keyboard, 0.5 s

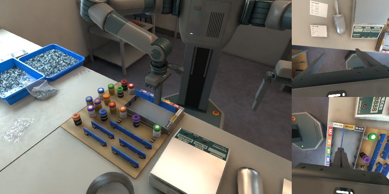R 54 613 656, 0 100 0, -58 0 -82, 2. L 421 452 434, 0 100 0, -93 0 36, 128. Base. Camera 689, 0 67 75, 100 0 0

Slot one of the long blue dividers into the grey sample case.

R> a1 f5 w1 i1 j1 x2
